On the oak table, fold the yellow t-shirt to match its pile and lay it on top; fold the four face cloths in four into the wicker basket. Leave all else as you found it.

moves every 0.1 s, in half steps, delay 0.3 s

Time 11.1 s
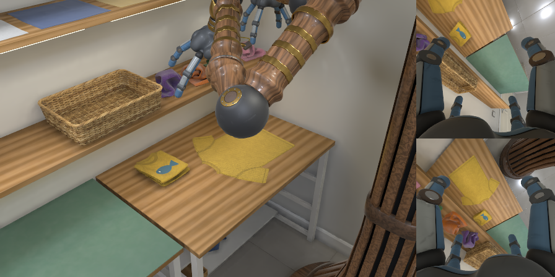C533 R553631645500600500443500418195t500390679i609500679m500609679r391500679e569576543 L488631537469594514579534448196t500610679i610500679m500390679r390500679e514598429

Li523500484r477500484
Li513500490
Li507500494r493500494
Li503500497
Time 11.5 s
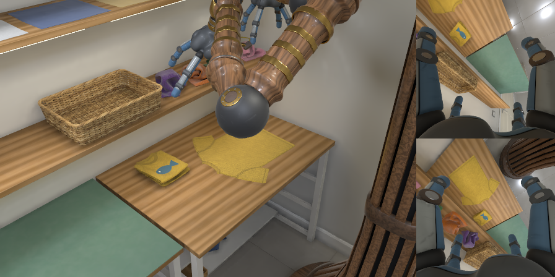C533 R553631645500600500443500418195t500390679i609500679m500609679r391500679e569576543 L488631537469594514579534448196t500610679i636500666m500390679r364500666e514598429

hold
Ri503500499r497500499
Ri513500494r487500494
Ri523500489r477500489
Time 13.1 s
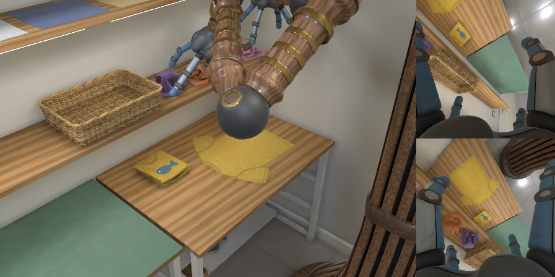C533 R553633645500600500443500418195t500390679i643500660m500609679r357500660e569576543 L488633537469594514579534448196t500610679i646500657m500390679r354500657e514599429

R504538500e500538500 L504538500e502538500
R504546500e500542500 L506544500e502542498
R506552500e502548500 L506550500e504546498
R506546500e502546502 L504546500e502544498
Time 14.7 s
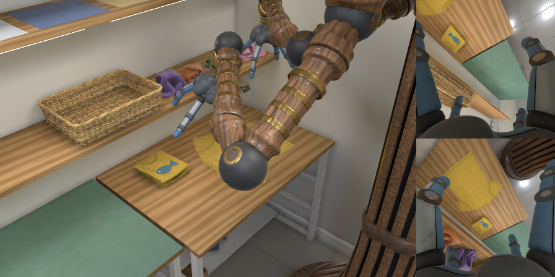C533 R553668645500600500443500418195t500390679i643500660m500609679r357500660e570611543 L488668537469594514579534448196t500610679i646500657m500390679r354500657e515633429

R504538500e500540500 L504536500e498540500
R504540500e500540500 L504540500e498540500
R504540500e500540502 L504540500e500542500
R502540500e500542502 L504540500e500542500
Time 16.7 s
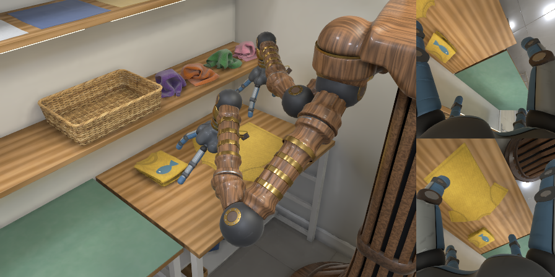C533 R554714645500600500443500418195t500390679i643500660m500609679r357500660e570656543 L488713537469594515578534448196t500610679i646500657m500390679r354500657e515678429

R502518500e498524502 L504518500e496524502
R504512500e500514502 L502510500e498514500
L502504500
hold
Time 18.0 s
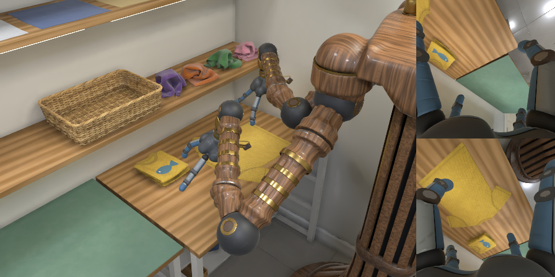C533 R556726647500600500441500419180t500400679i643500661m500600679r357500661e570668545 L491724541470594515574533442181t500600679i646500657m500400679r354500657e512689431

R534550526502506502500t500506500m500489500 L532526534494524500500t500494500m500511500
R536552528502506500500t500507500m500489500e506524522 L534530538494526498500t500493500m500511500
R538554530500506500500t500508500m500489500e504522526 L534530540494528498500t500492500m500511500e494520534
R540556530500506500500t500508500m500489500e508526530 L536532542494528498500t500492500m500511500e506538540
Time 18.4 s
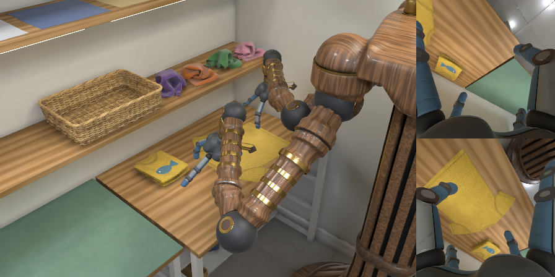C533 R563735652500600499438500421158t500409679i642500661m500587679r358500661e571674549 L497729548474595517564530429159t500591679i646500657m500413679r354500657e512694437

R542556530500506500500t500508500m500489500e510530528 L538532544494528498500t500492500m500512500e498526542
R542556530500506500500t500508500m500488500e510530530 L538532544494530498500t500492500m500512500
R540556530502506500500t500508500m500488500e510528530 L538534546494532500500t500492500m500512500e494520544
R538556530502506500500t500508500m500488500 L540536548494532498500t500492500m500512500e508534550
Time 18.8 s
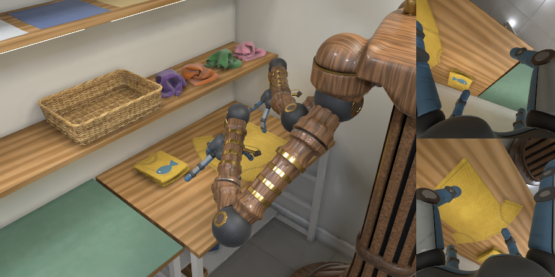C533 R570748659500600500435500424136t500418679i642500661m500574679r358500661e572679555 L504737557478596517548525416136t500582679i646500657m500426679r354500657e510698446

R536554528500506502500t500510500m500488500 L542536546494530498500t500491500m500512500e502524550
R534548524500506502500t500511500m500487500 L538532544494530498500t500489500m500513500e504524546
R530540522502504500500t500512500m500487500 L534530540496528500500t500488500m500513500e540556546
R528536520502504500500t500512500m500487500 L532528538496524500500t500488500m500513500e580584550
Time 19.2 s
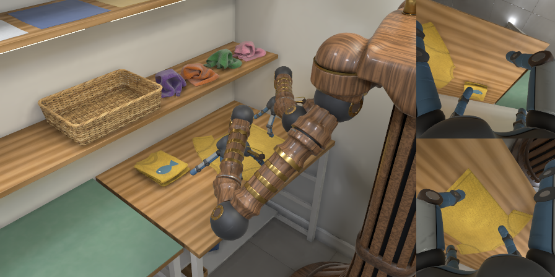C533 R579760665500600500431500427112t500428679i642500661m500560679r358500661e575686562 L512745567484597516526520406112t500572679i646500657m500440679r354500657e509702456

R528534518500504500500t500513500m500487500 L532528536496524500500t500487500m500513500e600590556
R524532518500504500500t500513499m500487499 L534528538494524500500t500487500m500513500e608584560
R522530516502504500500t500513499m500493499 L532528536494524500500t500487500m500506500e610574562
R520528514t500513500m500494500 L530526536496522500500t500487499m500506499e612564562
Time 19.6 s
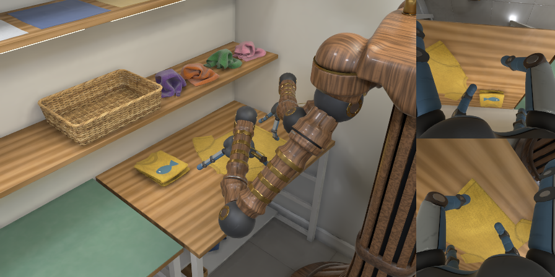C533 R585770671500600500429500430083t500442679i642500661m500545679r358500661e577690567 L520752576488598515505516401083t500558679i646500657m500456679r354500657e517714467

R518524512500502500500t500511500m500497500 L528524532496520500500t500487499e614554564
R514518510t500508500m500499500 L524520526496518502500t500497499m500506498r501500500e604540560
R512514508500502500500t500506497i502500498m500488495r498500498 L520518524496516502500t500491496i496500504m500519492r503500503e594528554
R510512506t500501500i504500497m500499500r496500497 L518516520496512502500t500497500i501500500m500500501r500500499e592522554
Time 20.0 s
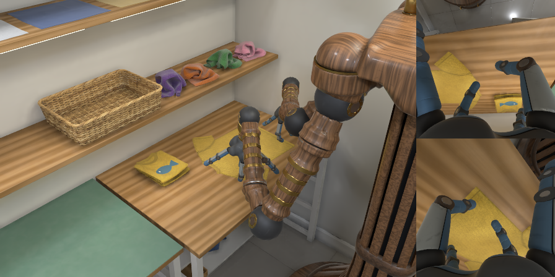C533 R590777674500600500427500432055t500459679i642500661m500533679r358500661e579694571 L526758584492599513487512402056t500541679i646500657m500466679r354500657e541730480

R510510504t500501500m500498500 L518514520498512502500t500498501m500496502r499500499e606520560
R510508504502502502500t500508497i501500499m500491495r499500499 L518514518498512502500t500500503i501500499e620514568
Rt500500501i502500498m500503501r498500498 L518514516496512502500t500496498i499500501m500506497r498500498e622502573
R502500500500500500500t500499500i501500499m500501500r499500499 L518514516496512502500t500498500i502500498m500498500r497500497e590496558
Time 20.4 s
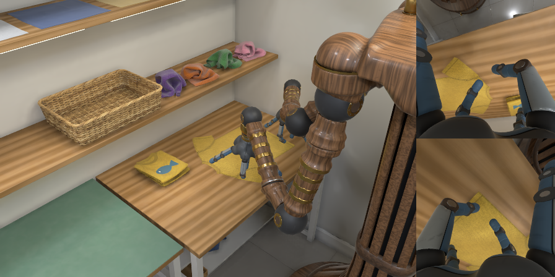C533 R592781676500600500426500433039t500468677i642500661m500526677r358500661e580695574 L531763590495599511474509404033t500531676i645500659m500478675r354500658e563737492

Rt500503499i497500503m500495498r503500503 L518514516496512502500i502500498
Rt500499500i501500499m500503501r499500499 L516514516498510502500m500495502r497500497
Rt500503499i498500502m500496499r502500502 L520518522498514500500i502500498e510496520
Rt500498502i502500498m500508503r498500498 L526526532496522500500r497500497e514494528
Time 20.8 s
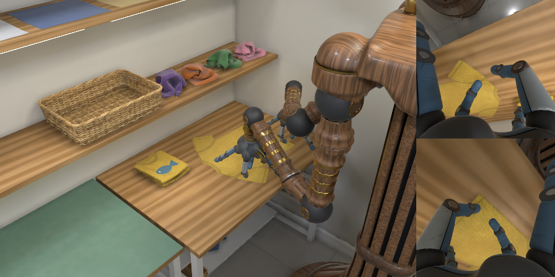C533 R593782677500600500426500433038t500469678i645500658m500527677r355500658e580696574 L535766594496599510464508407035t500529677i644500659m500474677r358500661e586738506

R502498500t500499502 L530528536494526500500i503500497r497500497e524492538
L534528538494526500500r497500497
Ri503500497r497500497 L532526536496524500500r497500497
Rm500501501 L528524532496522500500r497500497
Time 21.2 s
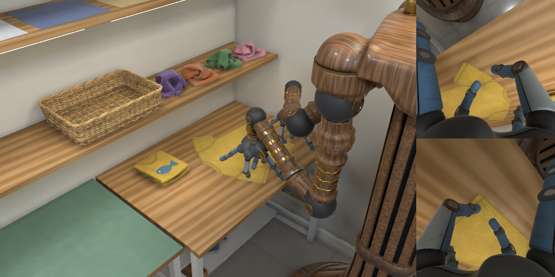C533 R593782677500600500426500433034t500471677i645500659m500525677r355500659e580696575 L539771600497600507452505412041t500530679i644500660m500469679r359500662e590737510

L526522528496520500500r497500497
L522520526498518500500r496500496
L522518524498518498500
L520518522498516498500r494500495
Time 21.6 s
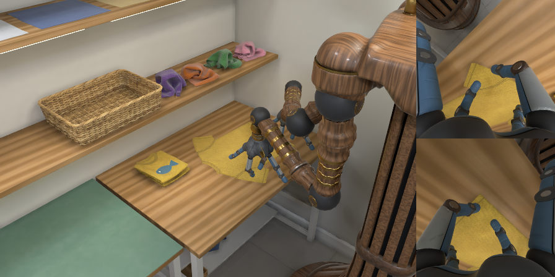C533 R593782677500600500426500433042t500469679i643500660m500531678r357500660e580696575 L546777608499600503437501423042t500530679i644500660m500469679r362500664e595736518

L514512516498510500500
hold
Lr495500496
Lr495500496
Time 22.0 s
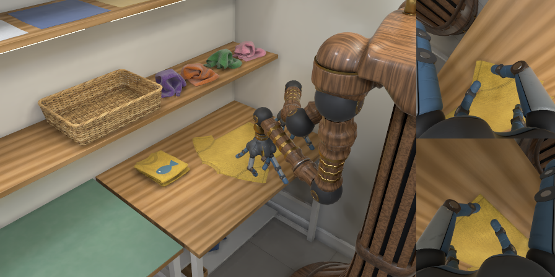C533 R593782677500600500426500433042t500469679i643500660m500531679r357500660e580696575 L550782613500600500427500432042t500530679i644500660m500469679r363500665e597734523

Lr495500496
Lr495500496
hold
R498498498 L500500496
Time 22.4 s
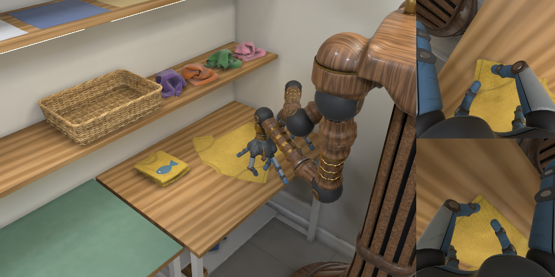C533 R593782677500600500426500433042t500469679i643500660m500531679r357500660e580696575 L551782614500600500425500433042t500530679i644500660m500469679r359500662e598734524

R498498496
Lr498500498
hold
hold
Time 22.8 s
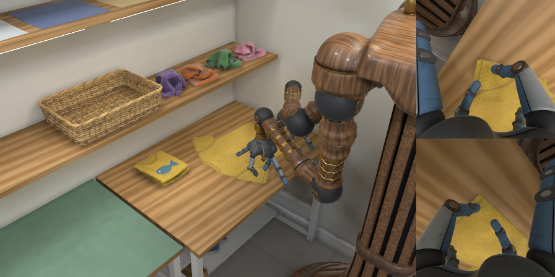C533 R593782677500600500426500433042t500469679i643500660m500531679r357500660e580696575 L551783614500600500426500433042t500530679i644500660m500469679r356500659e598734523

R502506498 L502506500r497500497
R502514498 L504514500e506498504
R502520496 L504520500
R502522496 L506522502
R502522496 L506524502
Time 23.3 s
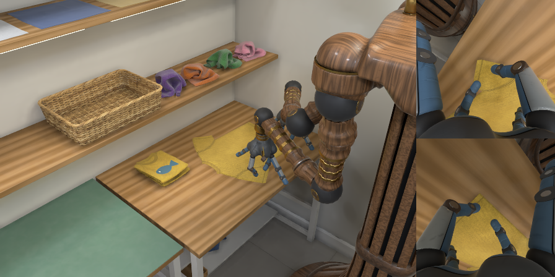C533 R593783677500600500426500433042t500469679i643500660m500531679r357500660e581696574 L551783614500600500425500433042t500530679i644500660m500469679r356500660e597734523

R502522496 L506522502
R502520496 L504520500
R500516496 L502516500
R500508496
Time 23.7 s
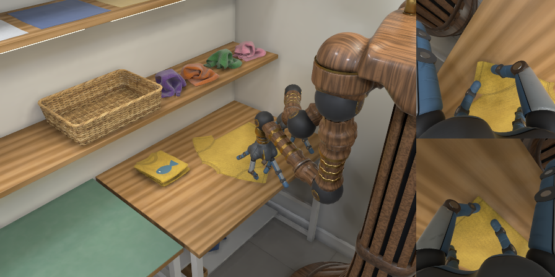C533 R593788676500600500426500433042t500469679i643500660m500531679r357500660e582698574 L552788615500600499425500433042t500530679i644500660m500469679r356500660e598734523

L502500498
hold
Lm500499501
hold
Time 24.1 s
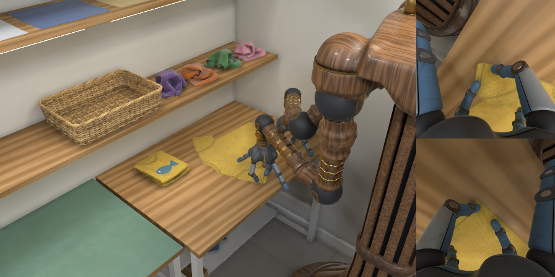C533 R593791676500600500426500433041t500470679i643500660m500531679r357500660e583699574 L552792615500600500426500433041t500530679i644500660m500470678r356500660e597734522

R500502498 L500502498
R500504498t500499500 L500506498t500501501m500498501
R500506498 L500508498
R502508498 L500510498
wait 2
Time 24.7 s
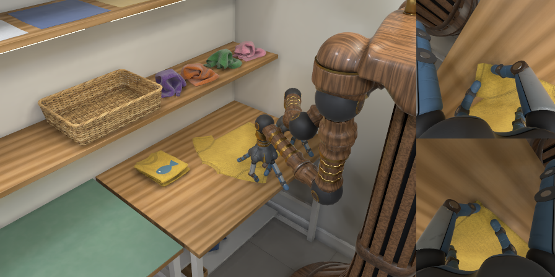C533 R593792676500600500426500433041t500470679i643500660m500530679r357500660e584700574 L552792615500600500425500433041t500530679i644500660m500470678r356500660e597734522

Rt500504501i503500497m500496501r497500497 L500508498t500496501i502500498m500504501r498500498
R500504498 L500506498t500496500
Rm500496500 Lt500495500m500504500
R502504498t500505500m500495500 L502506498t500495500i503500497m500505500
Rt500505500m500495500
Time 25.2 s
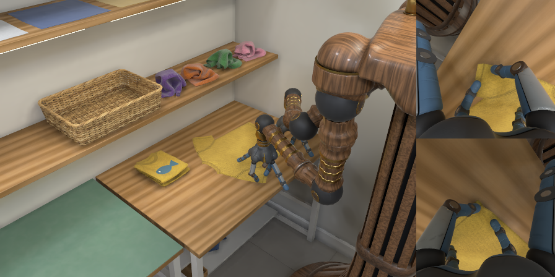C533 R593792676500600500426500433037t500472679i643500660m500528679r357500660e584700574 L552792615500600500426500433037t500528679i643500660m500472679r357500660e597734522

Rm500495500 Lt500496501m500504501
Rt500504500m500495500 L500504498t500496501m500504501
Rt500504500m500495500 Lt500496500m500504500
Rm500495500 Lt500495500m500505500
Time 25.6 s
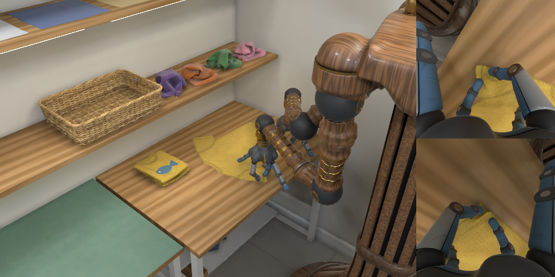C533 R593792676500600500426500433025t500478678i642500661m500523679r358500661e584700574 L552792615500600500426500433024t500522678i642500661m500478678r357500661e597734522

Rt500503501m500495500 Lt500495500m500504500
Rt500503501m500496500 Lm500504501
Rt500504501m500495500 Lt500496500m500504500
Rt500504500m500495500 Lt500496500m500504500
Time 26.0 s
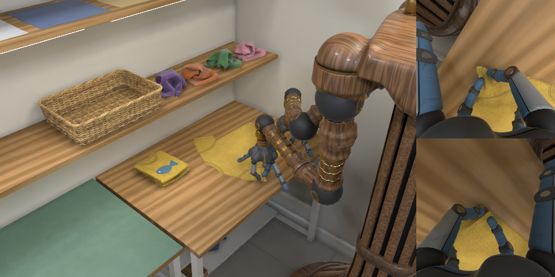C533 R593792676500600500426500433015t500483678i642500661m500517679r358500661e584700574 L552792615500600500426500433013t500515678i642500661m500483678r357500661e597734522

Rt500505500m500495500 Lt500496500m500504500
Rt500504500m500494500 Lt500496501m501504501
Rt500505500m500494500 Lt500496500m501499500
Rt500502500m500498499 Lt500496500
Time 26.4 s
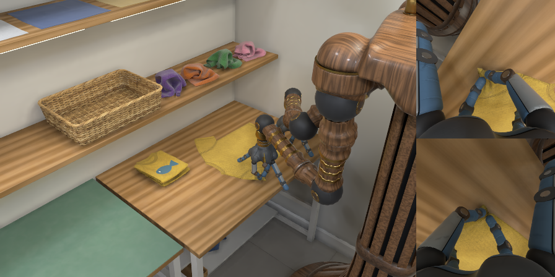C533 R593792676500600500426500433005t500488679i642500661m500513679r358500661e584700574 L553792615500600500425500433003t500510678i642500661m499487678r357500661e597734522

Rt500513492i502500498m500481488r498500498 Lt500487492i502500498m501519489r499500499
Rt500525483i498500501m500465474r502500501 Lt500478484i499500501m501535476r502500502
Rt500533475i494500504m500454461r506500504 Lt500470476i495500504m501546463r506500505
Ri493500505r507500505 Li493500505r508500506
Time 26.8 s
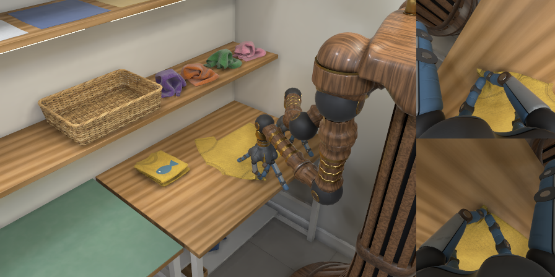C533 R593791676500600500426500433001t500490680i642500661m500511680r358500661e583700574 L552791615500600500426500433000t500506679i642500661m499486679r357500661e597734522

Ri495500504r505500503 Li492500506r508500506
Ri498500501r502500501 Li492500506r507500505
Rr499500499 Li492500505r507500505
Rr497500498 Li495500503r506500504e488502496
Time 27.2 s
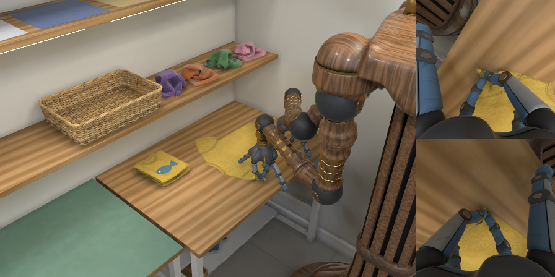C533 R593791676500600500426500433000t500491679i631500670m500510679r370500670e584700574 L553792615500600500425500433000t500507679i635500666m499489679r364500666e597734522

Ri502500498 Lr503500502e480504492
Li496500502e478504492
Lr501500500e480504494
Li495500503e480504494
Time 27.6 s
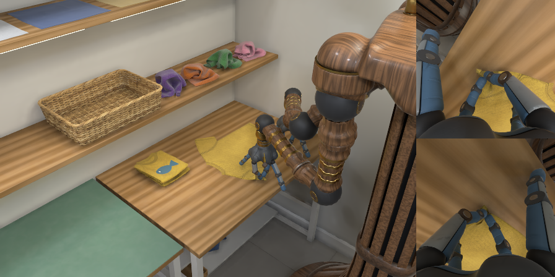C533 R593791676500600500426500433000t500491679i625500674m500510679r375500674e584700574 L553792615500600500425500433000t500507679i627500672m499489679r372500672e596734522

Rr497500498 Li495500502r502500501
Lr504500502e484502494
Lr505500503
Li496500502e482502494
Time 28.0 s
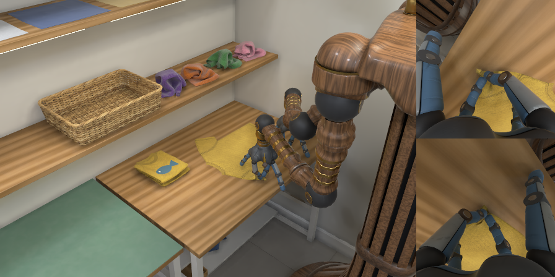C533 R593791676500600500426500433000t500491679i623500675m500510679r374500673e584700574 L552792615500600500425500433000t500507679i623500674m499489679r374500672e592735520

R500498500e494494506 L500492500r503500502
R500488502 L496472502r502500500
R498478502 L494456506r501500500
R498474504 L492450508i499500500
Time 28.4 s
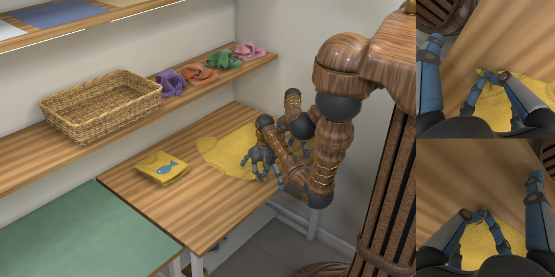C533 R593791676500600500426500433000t500491679i623500675m500510679r374500673e584700574 L552791615500600500425500433000t500507679i618500676m499489678r378500675e589736519

R496476504 L490452512r503500501
R496478506 L486456514
R494478508 L484458518r504500501
R492478510 L480460522r502500501e494486540
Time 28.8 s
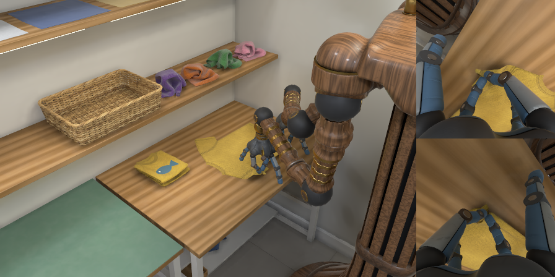C533 R592787677500600500426500433000t500491679i623500675m500510679r374500673e582698574 L551782617500600500425500433000t500507679i615500677m499490678r380500675e589735522

R490480512 L478462524e484486540
R488482512 L476464526e482484540
R488484512 L476468526e484482542
R488484512 L474470530e484480544
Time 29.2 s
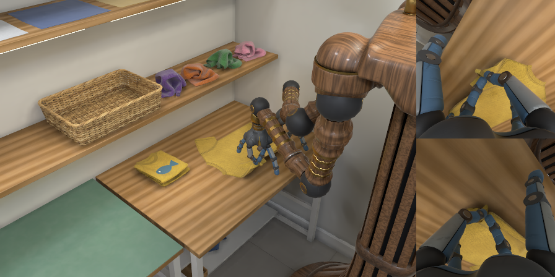C533 R590783679500600500426500433000t500491679i623500675m500510679r374500673e581696576 L547773622500600500425500433000t500507679i615500677m499490678r384500677e589732530

R488486514 L472474530e484480544
R486488516 L470476532e480480542
R486490516 L470480534e474480540
R486490514 L468482534e474478538
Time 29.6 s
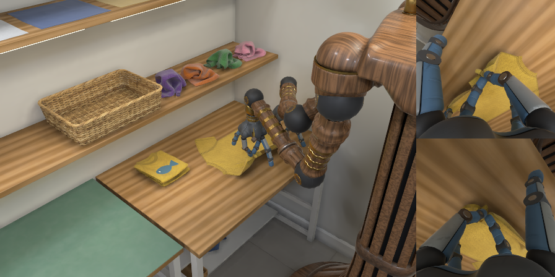C533 R587779682500600500426500433000t500491679i623500675m500510679r374500673e579694579 L541766629500600499425500433000t500507679i615500677m499490678r384500677e585729539

R490492510 L476488524
hold
R500498498 L500498498
hold
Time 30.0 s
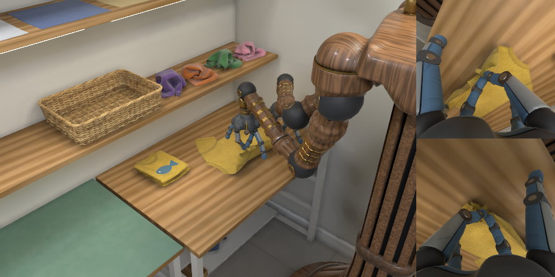C533 R584777686500600500426500433000t500491679i623500675m500510679r374500673e578693582 L534762636500600499426500433000t500507679i615500677m499490678r384500677e580724548

hold
hold
hold
R498502502 L494504506
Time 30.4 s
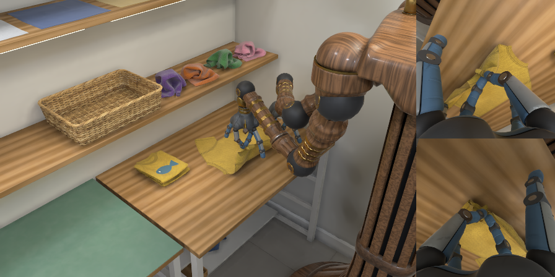C533 R584777686500600500426500433000t500491679i623500675m500510679r374500673e578692583 L533762637500600500425500433000t500507679i615500677m499490678r384500677e580723549

R496504506 L488508512502500502500
R494504508 L484510518
R492504510e498494516 L484514520
R490506510500498500500e498494518 L480516522502498502500
R490508510 L478518522
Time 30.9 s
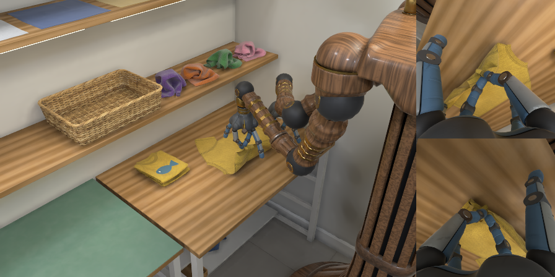C533 R583778687500600500426500433000t500491679i623500675m500510679r374500673e578692584 L532763638500600500425500433000t500507679i615500677m499490678r384500677e579723550

R492508512502498500500 L478518524504498502500
R492508512 L478520526504498502500
R490510512 L478524526504498504500
R490512512 L476524526
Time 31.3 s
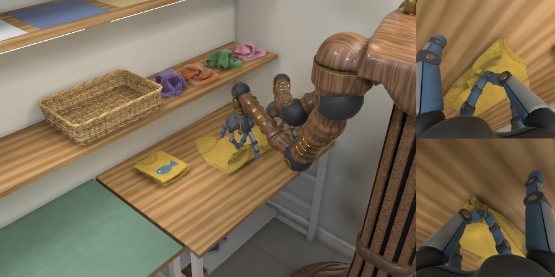C533 R581780690500600499426500433000t500491679i623500675m500510679r374500673e578692587 L527767644499600500426499433000t500507679i615500677m499490678r384500677e577720554

R490512512500498500500 L478526524504498502500
R490512510 L480526524504498502500
R492512508 L480528522504498504500
R494512508502498502500 L482528520
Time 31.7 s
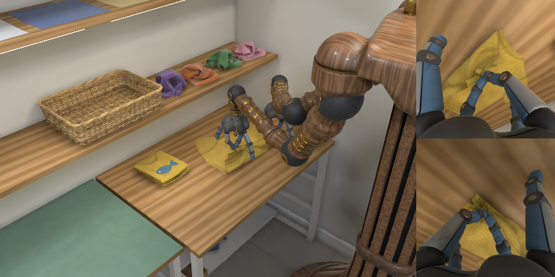C533 R579782693500600500427500432000t500491679i623500675m500510679r374500673e579692590 L522773650497600502427499432000t500507679i615500677m499490678r384500677e574717558

R494510508 L484526518
R494510506e500496520 L484524516504498504500
R496510506500498500500 L486524514
R496510504 L490520514
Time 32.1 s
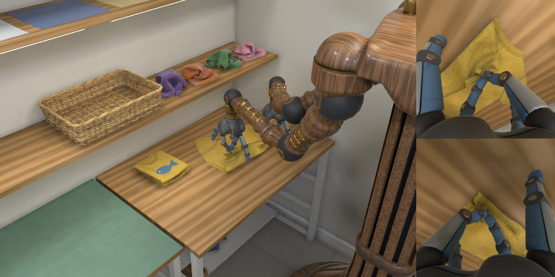C533 R577785695500600500428500431000t500491679i623500675m500510679r374500673e580693593 L517780656496600504428500431000t500507679i615500677m499490678r384500677e571714561

R498508504 L492518510
R498506502 L492516506502500502500
R498504500 L496508502
R500500498
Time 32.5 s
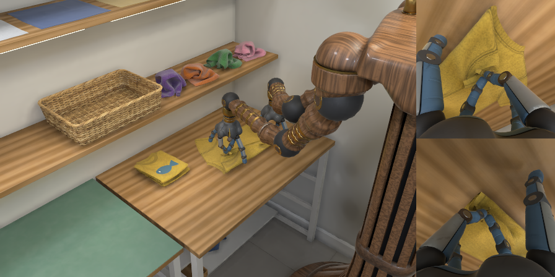C533 R575788697500600500428500430000t500491679i623500675m500510679r374500673e580693595 L514785660494600505428499430000t500507679i615500677m499490678r384500677e569711564

hold
hold
hold
hold
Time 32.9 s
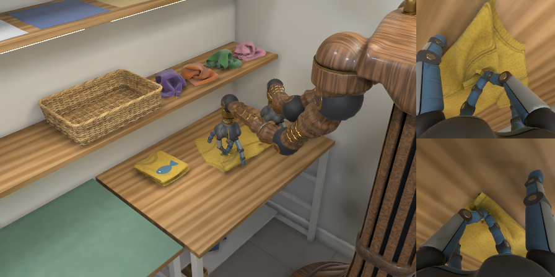C533 R575789698500600500428500430000t500491679i623500675m500510679r374500673e580693596 L513788661494600506428499430000t500507679i615500677m499490678r384500677e568710565

R504496496 L504494492
R508492492 L508490486498500498500
R512490488 L512488482498500496500
R512490486 L514490478498498496500
R514494486 L516494474496498496500
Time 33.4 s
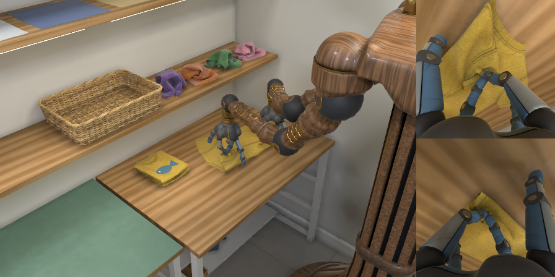C533 R575789697500600500428500430000t500491679i623500675m500510679r374500673e580693596 L513787661494600506428499430000t500507679i615500677m499490678r384500677e568711564

R514498484 L516498476494500496500
R516500484 L514504478496500496500
R516502484 L514506478496500496500e506502498
R514504486 L512508480e506502502
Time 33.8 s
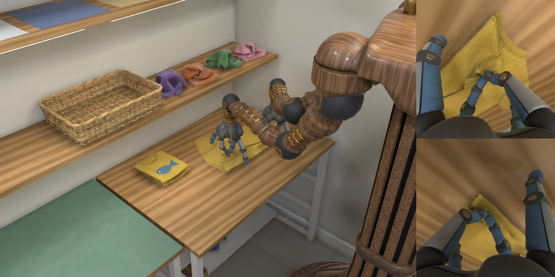C533 R578788695499600500428500430000t500491679i623500675m500510679r374500673e580694593 L516785656496600504429500430000t500507679i615500677m499490678r384500677e570713562

R510504488 L510508484498500498500
L504504490498500498500
hold
L500498498
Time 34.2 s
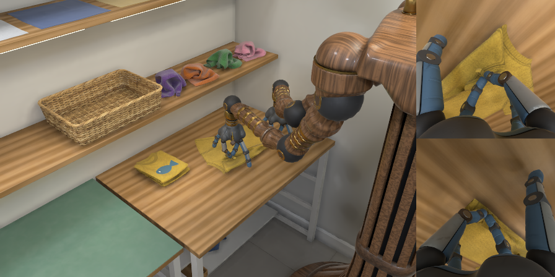C533 R581788692500600500428500430000t500491679i623500675m500510679r374500673e581696589 L519787652499600501429500430000t500507679i615500677m499490678r384500677e572715560

hold
hold
R502494498e496494506 L502488496
R502490498e494492506 L504478494
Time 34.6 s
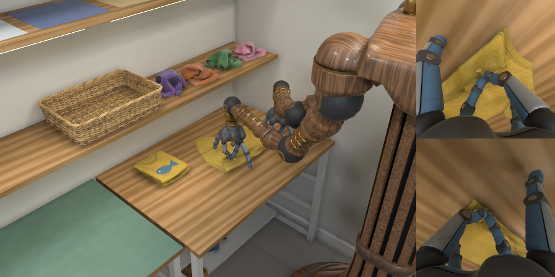C533 R581789691500600500428500430000t500491679i623500675m500510679r374500673e581696589 L520788651500600500429500430000t500507679i615500677m499490678r384500677e572715560

R502488496 L504472492
R502486496 L506470492
R502486496 L508466490
R504486496 L508462488
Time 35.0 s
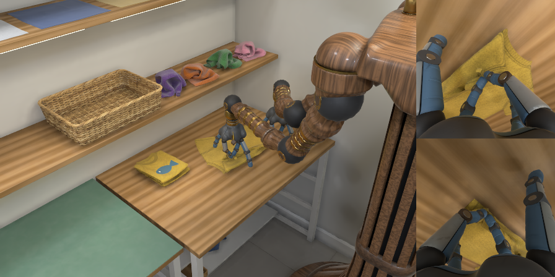C533 R581788691499600500428500430000t500491679i623500675m500510679r374500673e581695589 L520785650500600500429500430000t500507679i615500677m499490678r384500677e572716559

R506484494 L510460486
R506484492 L514456486
R506486492 L516456480
R508486490 L520456476
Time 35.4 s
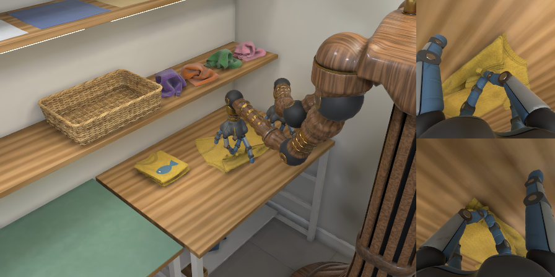C533 R582785691500600500428500430000t500491679i623500675m500510679r374500673e580695588 L522777648500600500429500430000t500507679i615500677m499490678r384500677e574717558

R512488488 L522460474
R514492488 L524466472
R514496488e498498496 L526480470
R510498488 L526492470
